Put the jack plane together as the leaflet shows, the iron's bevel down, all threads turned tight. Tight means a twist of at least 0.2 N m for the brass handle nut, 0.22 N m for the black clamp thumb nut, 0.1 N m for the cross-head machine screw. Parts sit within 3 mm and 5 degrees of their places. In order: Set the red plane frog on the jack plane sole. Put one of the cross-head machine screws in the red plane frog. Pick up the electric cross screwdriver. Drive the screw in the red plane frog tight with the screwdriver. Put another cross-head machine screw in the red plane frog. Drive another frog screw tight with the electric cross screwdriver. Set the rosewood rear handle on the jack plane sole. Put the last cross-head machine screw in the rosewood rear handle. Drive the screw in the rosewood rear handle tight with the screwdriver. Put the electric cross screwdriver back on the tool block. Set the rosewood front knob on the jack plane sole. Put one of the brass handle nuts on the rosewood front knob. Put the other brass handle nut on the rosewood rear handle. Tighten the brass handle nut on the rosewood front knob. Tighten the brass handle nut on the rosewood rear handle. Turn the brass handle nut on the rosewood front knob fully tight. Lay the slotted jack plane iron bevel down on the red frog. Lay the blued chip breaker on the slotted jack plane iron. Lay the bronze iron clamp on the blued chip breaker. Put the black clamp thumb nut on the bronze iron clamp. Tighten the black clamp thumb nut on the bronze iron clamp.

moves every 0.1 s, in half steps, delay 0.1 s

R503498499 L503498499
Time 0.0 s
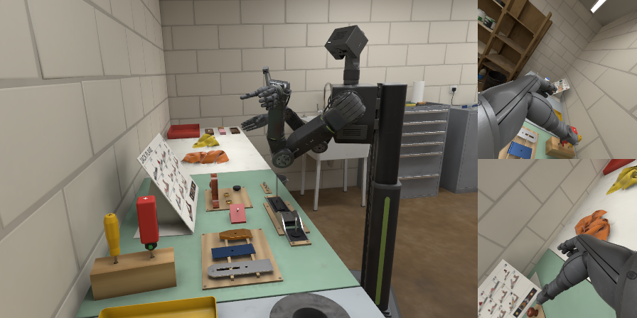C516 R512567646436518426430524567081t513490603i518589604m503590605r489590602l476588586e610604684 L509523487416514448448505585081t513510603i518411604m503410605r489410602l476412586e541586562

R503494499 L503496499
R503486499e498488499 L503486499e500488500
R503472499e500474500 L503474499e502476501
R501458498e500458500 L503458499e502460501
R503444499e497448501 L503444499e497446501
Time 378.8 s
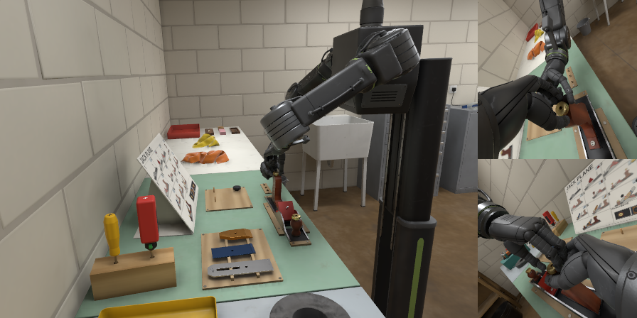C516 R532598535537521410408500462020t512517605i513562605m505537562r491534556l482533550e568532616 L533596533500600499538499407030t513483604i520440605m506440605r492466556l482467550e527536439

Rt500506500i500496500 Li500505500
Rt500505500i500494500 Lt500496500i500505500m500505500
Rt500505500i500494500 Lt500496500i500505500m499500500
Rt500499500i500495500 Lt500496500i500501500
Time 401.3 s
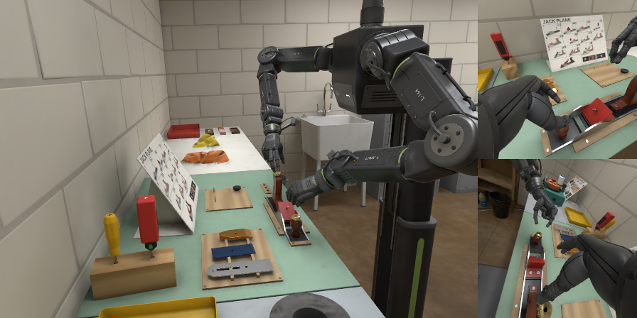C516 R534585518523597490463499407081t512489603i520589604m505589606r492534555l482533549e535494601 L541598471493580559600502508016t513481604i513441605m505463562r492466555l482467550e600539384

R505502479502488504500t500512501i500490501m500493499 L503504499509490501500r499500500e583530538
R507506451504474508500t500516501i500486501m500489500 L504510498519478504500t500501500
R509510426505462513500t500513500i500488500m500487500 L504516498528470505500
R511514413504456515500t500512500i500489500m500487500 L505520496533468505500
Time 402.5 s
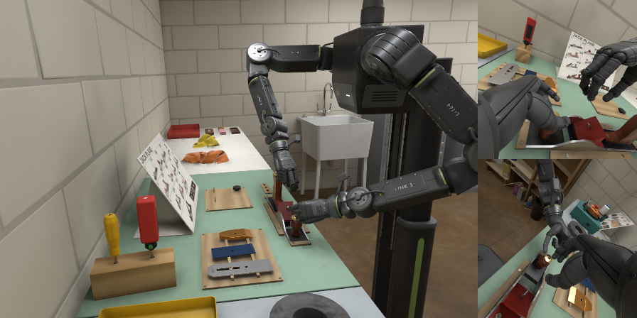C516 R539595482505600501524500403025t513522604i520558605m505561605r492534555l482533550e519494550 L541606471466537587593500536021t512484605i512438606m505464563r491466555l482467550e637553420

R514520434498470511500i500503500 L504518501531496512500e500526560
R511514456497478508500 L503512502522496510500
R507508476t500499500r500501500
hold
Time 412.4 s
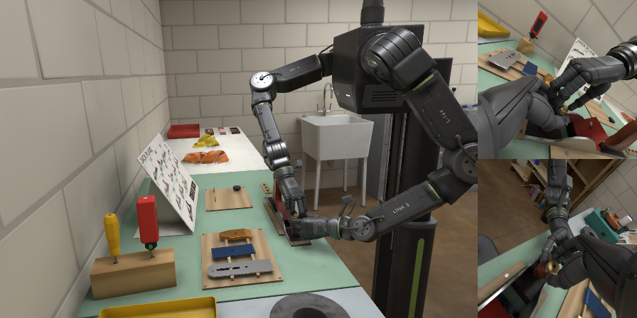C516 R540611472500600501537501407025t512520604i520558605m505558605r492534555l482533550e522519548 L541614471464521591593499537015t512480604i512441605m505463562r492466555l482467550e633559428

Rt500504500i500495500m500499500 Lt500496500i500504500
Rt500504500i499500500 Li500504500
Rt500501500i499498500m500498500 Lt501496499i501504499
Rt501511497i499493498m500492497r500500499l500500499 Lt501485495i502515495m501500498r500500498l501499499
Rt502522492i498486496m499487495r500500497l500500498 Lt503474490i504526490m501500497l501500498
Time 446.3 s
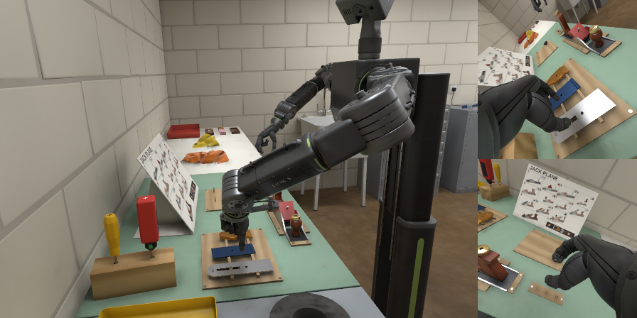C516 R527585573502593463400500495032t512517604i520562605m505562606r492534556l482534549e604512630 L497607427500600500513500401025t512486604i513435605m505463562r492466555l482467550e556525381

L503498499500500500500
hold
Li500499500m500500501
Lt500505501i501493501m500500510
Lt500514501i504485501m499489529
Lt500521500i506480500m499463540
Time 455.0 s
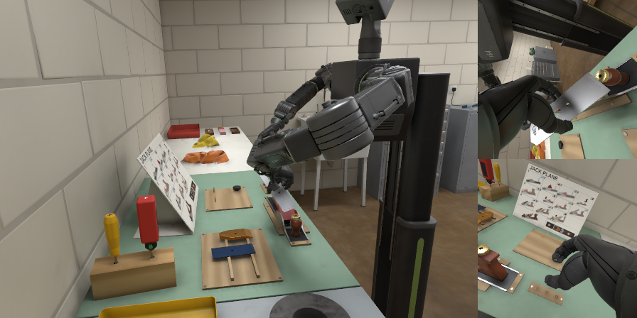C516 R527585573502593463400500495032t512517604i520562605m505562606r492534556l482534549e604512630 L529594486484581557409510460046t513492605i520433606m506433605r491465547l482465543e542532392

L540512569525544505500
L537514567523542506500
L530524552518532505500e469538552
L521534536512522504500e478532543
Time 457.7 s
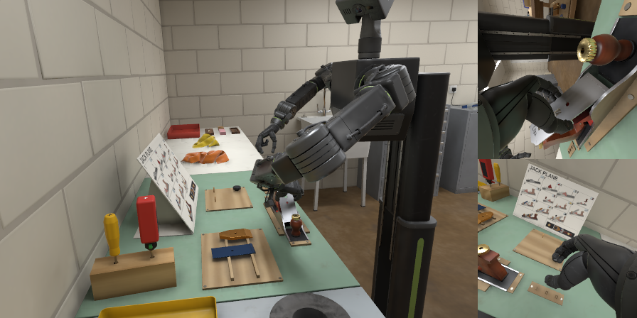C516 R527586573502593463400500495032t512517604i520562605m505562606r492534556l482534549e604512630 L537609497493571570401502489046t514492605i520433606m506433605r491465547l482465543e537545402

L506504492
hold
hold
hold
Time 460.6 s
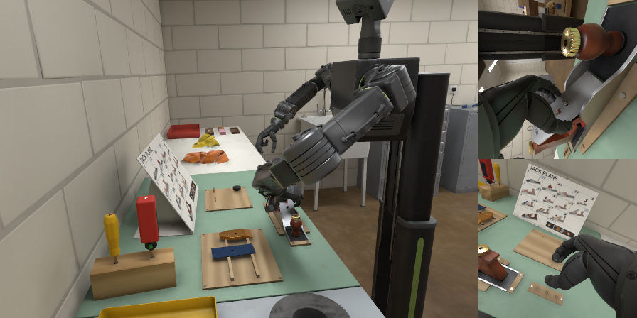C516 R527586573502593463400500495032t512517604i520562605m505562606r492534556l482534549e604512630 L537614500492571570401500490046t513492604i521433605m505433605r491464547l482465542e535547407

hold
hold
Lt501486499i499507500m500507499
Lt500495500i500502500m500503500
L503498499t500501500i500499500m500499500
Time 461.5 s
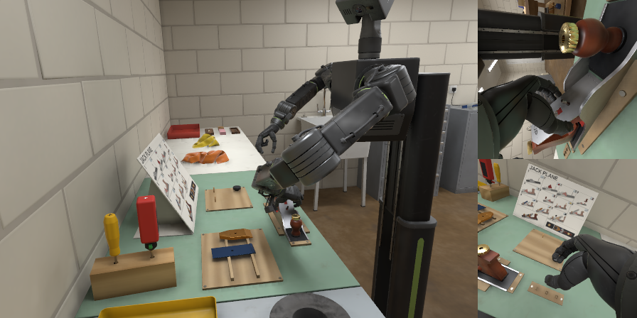C516 R527586573502593463400500495032t512517604i520562605m505562606r492534556l482534549e604512630 L537615501492571570401500490051t513494604i521431605m505431606r491464547l482465542e535548407

L503484485i500493500m500493500
L504464476t500503500i499494500m500494500r500500504l500501503
L505448467r500501503l501502505
L505440467r500501506e511460464
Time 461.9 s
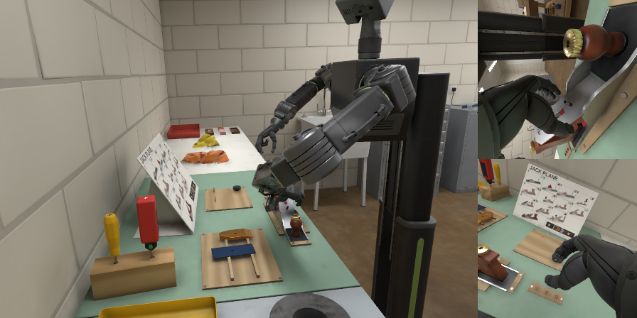C516 R527586573502593463400500495032t512517604i520562605m505562606r492534556l482534549e604512630 L538611498492571570401499490062t513498605i520424605m505424606r491465549l481466544e537545403

L504444473l500500502
L504462483r500501504l500500501
Lt500499500r500500502l500500501
L502492497
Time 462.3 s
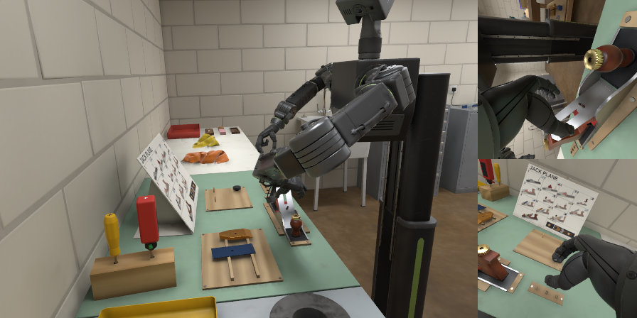C516 R527586573502593463400500494032t512517604i520562605m505562606r492534556l482534549e604512630 L538603494492571570401499489063t513499604i520424605m505424606r492466554l482467548e538540399

Ll500500501
Ll500500501
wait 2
L499498494497498498500l501500501
L496496492493494495500
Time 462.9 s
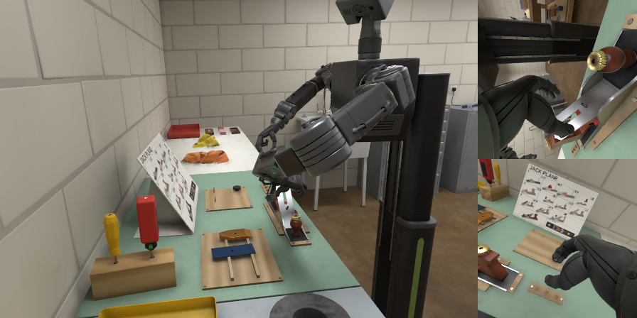C516 R527586573502593463400500494032t512517604i520562605m505562606r492534556l482534549e604512630 L538603494492571570401500490062t513498604i520424605m505424606r492466555l482467549e538540399

L489492485484486491500
L480488479477480487500
L475484476470474484500
L472482474466472482500
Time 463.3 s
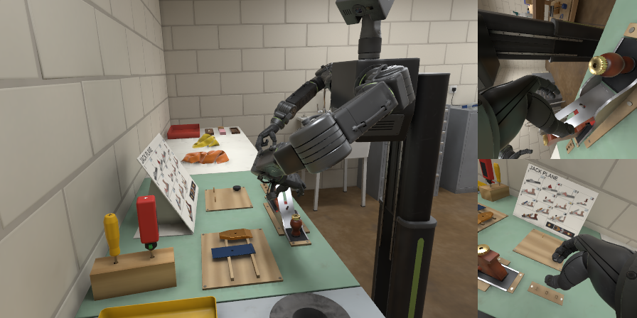C516 R527586573502593463400500495032t512517604i520562605m505562606r492534556l482534549e604512630 L536602492491577563402503482062t513498604i520424605m505424606r492466555l482467550e537537398

L470480472465470481500
L470480470465470481500e486456503
L470482470465470481500
L469482471465470481500
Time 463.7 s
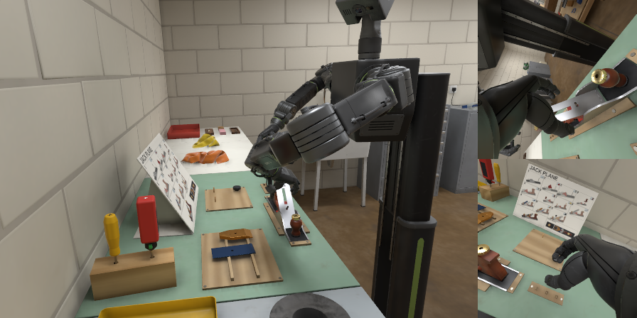C516 R527586573502593463400500495032t512517604i520562605m505562606r492534556l482534549e604512630 L531599487491589546407509465062t513498604i520424605m505424606r492466555l482467550e536531398

L469484471465470481500
L469482471465470481500
L469484471465470481500
L469482471465470481500
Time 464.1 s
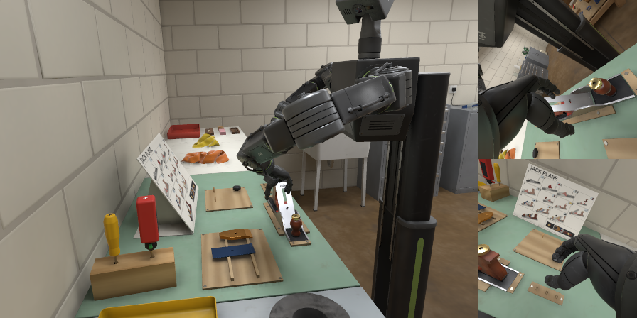C516 R527586573502593463400500495032t512517604i520562605m505562606r492534556l482534549e604512630 L526597482495596527415510448062t513498604i520424605m505424606r492466555l482467550e534525400

L469482471465470481500
L469484471465472481500
L469484471465470481500e483468517
L467486470466470482500
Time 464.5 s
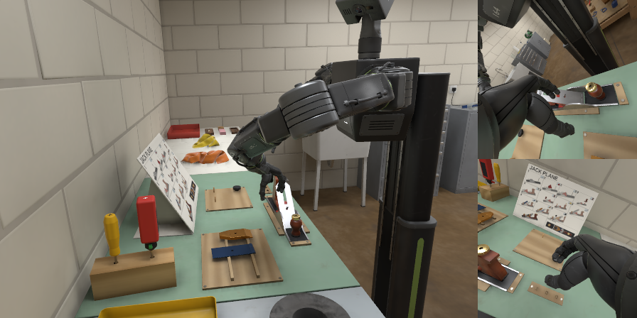C516 R527586573502593463400500495032t512517604i520562605m505562606r492534556l482534549e604512630 L521595477504600507425508434062t513498604i520424605m505424606r492466555l482467550e531521402

L467492467470468484500
L465498466475466487500
L464508461483462493500
L459516457489460498500
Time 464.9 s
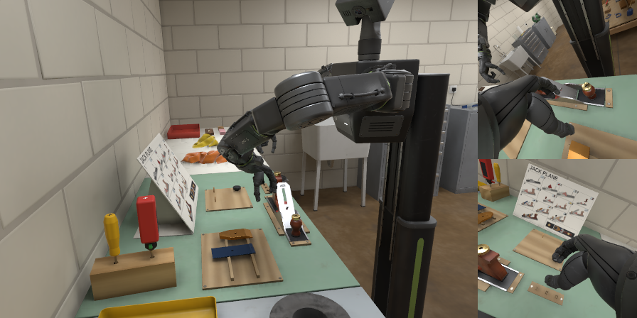C516 R527586573502593463400500494032t512517604i520562605m505562606r492534556l482534549e605513630 L515594471513599493439502421062t513498604i520424605m505424606r492466555l482467550e531519403

L458526452497456505500
L458534452499454509500e527506468
L458538449501452513500
L458538449503452514500
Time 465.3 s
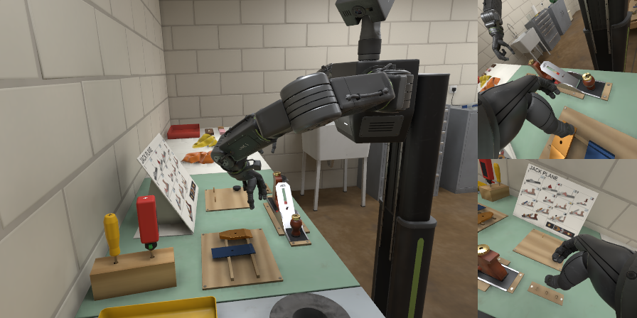C516 R527585573502593463400500495032t512517604i520562605m505562606r492534556l482534549e605512630 L508598464513599493460499408062t513498604i520424605m505424606r492466555l482467550e535520398

L456538448504452515500
L458538449504452515500
L458538449505452513500
L458538449504452512500
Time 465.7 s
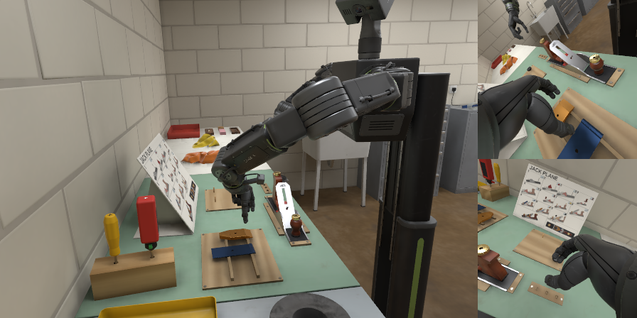C516 R527586573502593463400500495032t512517604i520562605m505562606r492534556l482534549e604512630 L501604456507600498486499401062t513498604i520424605m505424606r492466555l482467550e540523392

L460536453504456512500
L465532459502462511500
L474524470502470511500e510510492
L483516479502480508500
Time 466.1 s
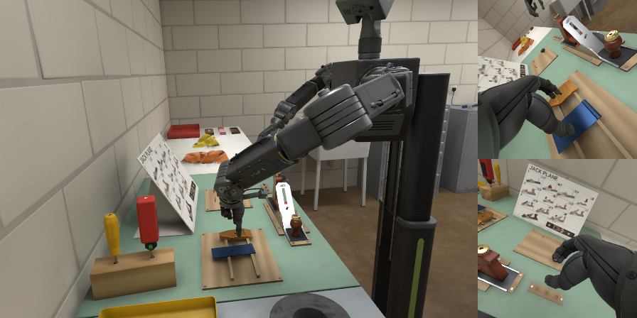C516 R527585573502593463400500495032t512517604i520562605m505562606r492534556l482534549e604512630 L494610449501600501509500400062t513498604i520424605m505424606r492466555l482467550e544526390

L491508489501488506500
hold
hold
hold
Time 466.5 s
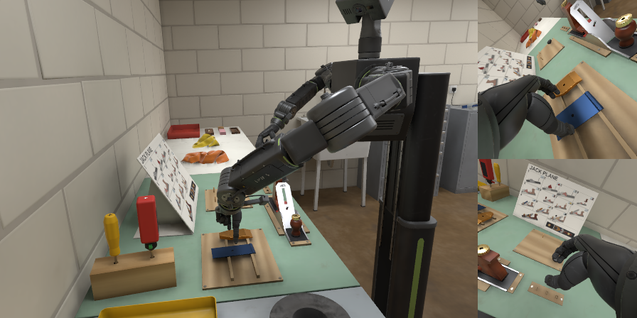C516 R527586573502593463400500495032t512517604i520562605m505562606r492534556l482534549e604512630 L492612447498600501516501401062t513498604i520424605m505424606r492466555l482467550e544526389

hold
Lt500501500i499498500m500504499
Lt500505500i497494500m499519492
Lt500510500i495490500m499536474
Lt500511499i494490499m500534462
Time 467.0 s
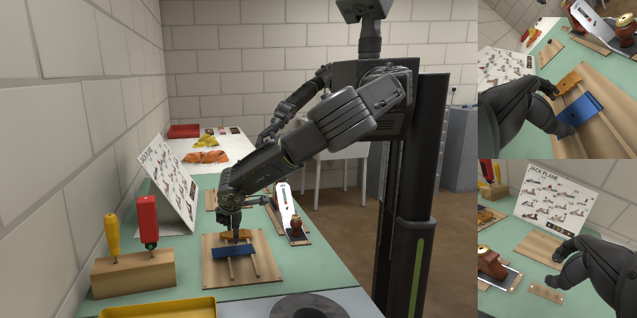C516 R527585573502593463400500495032t512517604i520562605m505562606r492534556l482534549e604512630 L492612447498600501516501401060t513503605i517417605m504444597r492466555l482467550e544526389

hold
hold
Lm500502494
Lm500500496
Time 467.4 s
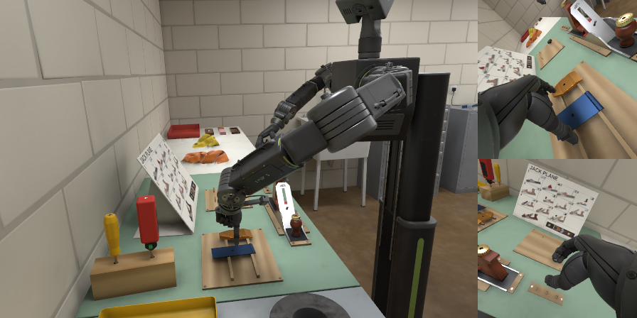C516 R527585573502593463400500495032t512517604i520562605m505562606r492534556l482534549e604512630 L492612447498600501516501401059t513510603i513413604m505464566r492466555l482467550e544526389

Lt500498501i500503501
L503500499t500493501i500508499
L503504499t500490498i500512493
L503508499t500489494i500510491
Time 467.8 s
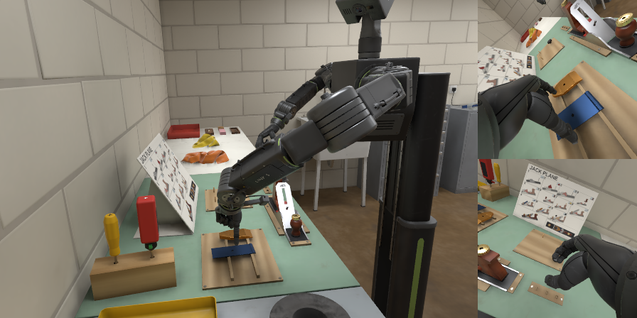C516 R527585573502593463400500495032t512517604i520562605m505562606r492534556l482534549e604512630 L492612447498600501516501401050t512505604i513422604m505463563r492466555l482467550e544526389

L501512498i499503494
L503516499i500501496
L503516499
L502516501t499504491
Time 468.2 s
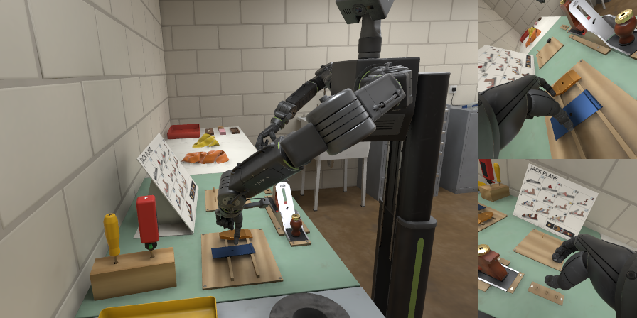C516 R527585573502593463400500495032t512517604i520562605m505562606r492534556l482534549e604512630 L492614447498600501516501401035t514493605i513427596m505463563r492466555l482467550e544528390

L502514501t499499495i500503500m500500499
L502510501t500493504i501510499m500500497r500500498l500500498
L503506499t500503502i500499500m501500500r500500501l500501500
Lt500502495m500500501r500500501
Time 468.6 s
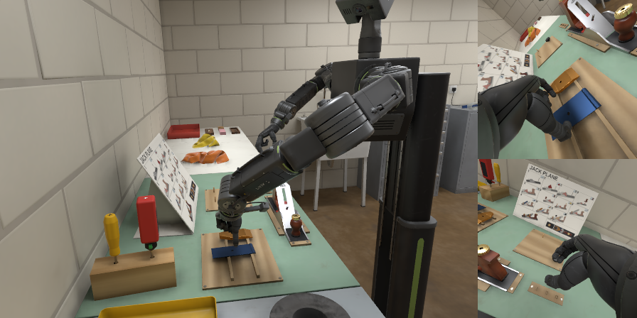C516 R527585573502593463400500495032t512517604i520562605m505562606r492534556l482534549e604512630 L492616448498600501516501401031t513492602i513433595m505463561r492466554l482467549e544529390

Lr500500501l500500501
hold
hold
hold
hold
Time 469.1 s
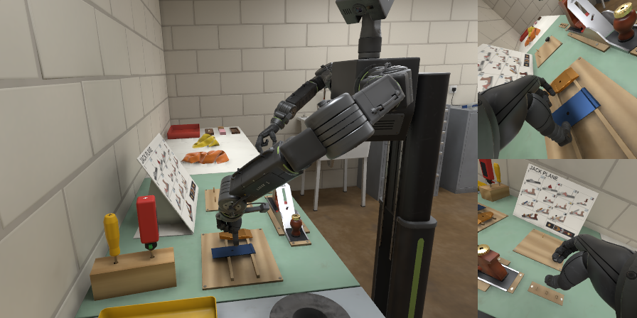C516 R527585573502593463400500495032t512517604i520562605m505562606r492534556l482534549e604512630 L492616447498600501516501401037t513495595i513427596m505463563r492466556l482467550e544529390

hold
L500510500498500499500
L500520500
L501536503498500496500
L500544500
L502544501
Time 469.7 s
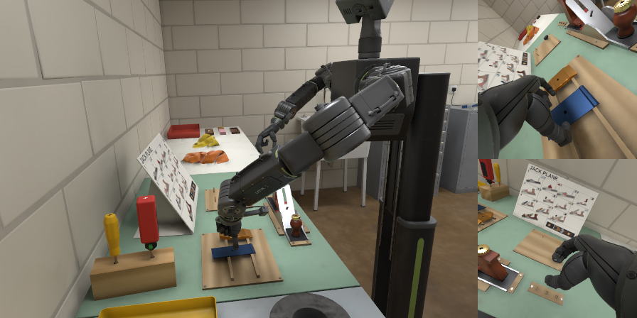C516 R527585573502593463400500495032t512517604i520562605m505562606r492534556l482534549e604512630 L492621448500600500516500401037t513495595i513427596m505463563r492466556l482467550e542532392

L502538501
L503528499e488514514
L503518499e492506509
Le494502505
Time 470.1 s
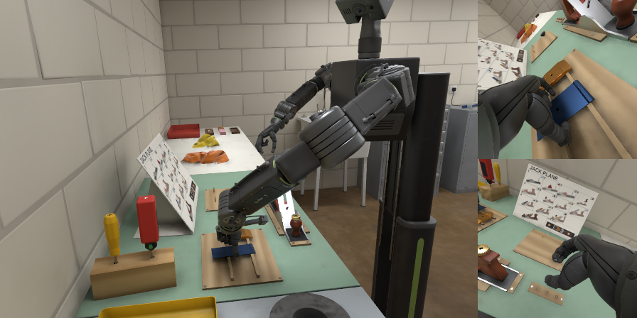C516 R527585573502593463400500495032t512517604i520562605m505562606r492534556l482534549e604512630 L492626448500600500516500401037t513495595i513427596m505463563r492466556l482467550e541535394

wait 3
L503500499t500498498i500503497
Lt500495496i500505496
Li500505496
Lt500496497i500504498
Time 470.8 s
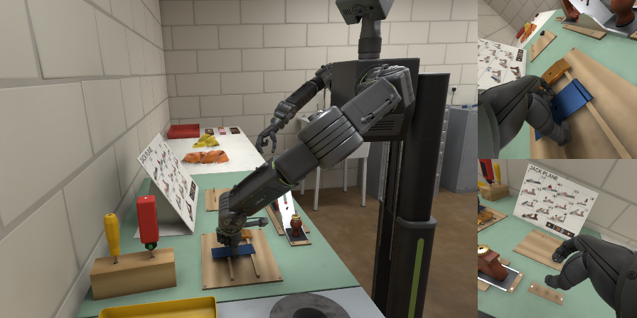C516 R527585573502593463400500495032t512517604i520562605m505562606r492534556l482534549e604512630 L492627448500600500516500401032t513492592i513430592m505463563r492466556l482467550e541535394

Lt500496499i499499500
Lt500501500i500501500
Lt500498500i501504499m500500499r500500499l500500499
Lt500497501i501506499m500500497r500500497l500500498
Lt500496500
Lt500495499i500506499m500500497l501500498
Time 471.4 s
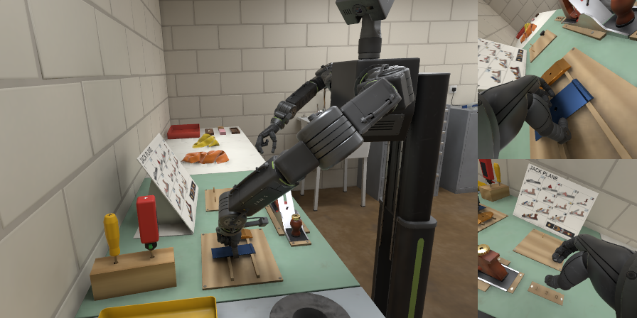C516 R527585573502593463400500495032t512517604i520562605m505562606r492534556l482534549e604512630 L492627448500600500516500401029t513490591i513433591m505463561r492466554l482467549e541535394

Lm500500497r500500498l501499498
Lr500500498
Li501506499m500500498l500500498
hold
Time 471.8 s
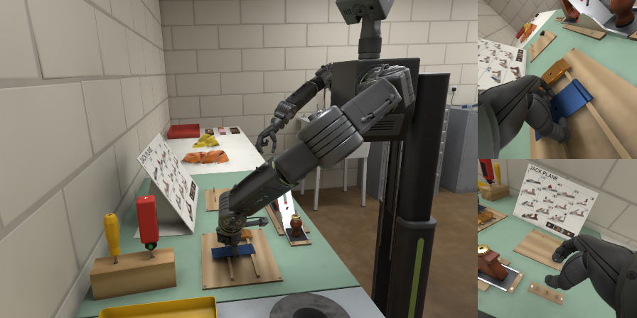C516 R527585573502593463400500495032t512517604i520562605m505562606r492534556l482534549e604512630 L492627448500600500516500401028t513489591i513432591m505463557r492466551l482466546e541535394

Lm500500499r500499499l500500499
hold
L500498500
L500494500
L500488500
L503480499
L503474499t500495499i501507499m500499499r500499498l500499499
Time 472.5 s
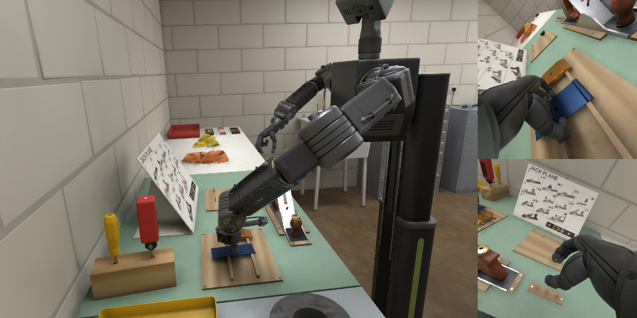C516 R527586573502593463400500495032t512517604i520562605m505562606r492534556l482534549e604512630 L492626448500600500516500401028t513489591i513433592m505463556r492465550l482466545e541534394

L503472499t500494498i501508498m500500498
L502476501
L502482501m500500498r500499498l500499498
hold
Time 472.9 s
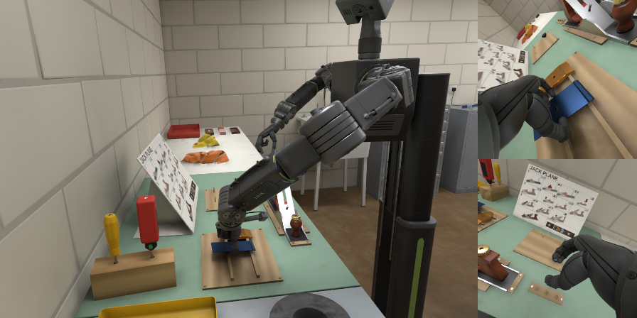C516 R527585573502593463400500495032t512517604i520562605m505562606r492534556l482534549e604512630 L492622448500600500516500401028t514488591i513432592m505463555r492464549l482465544e542532393

hold
hold
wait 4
L501494498
L503488499
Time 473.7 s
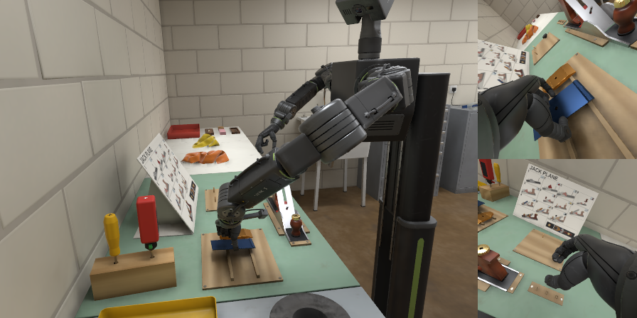C516 R527585573502593463400500495032t512517604i520562605m505562606r492534556l482534549e604512630 L492621448500600500516500401028t514488591i513432592m505463554r492464547l482465543e542532393

L504480501499502502500
L508474506499504502500
L514470512499510504500
L521468519502518508500
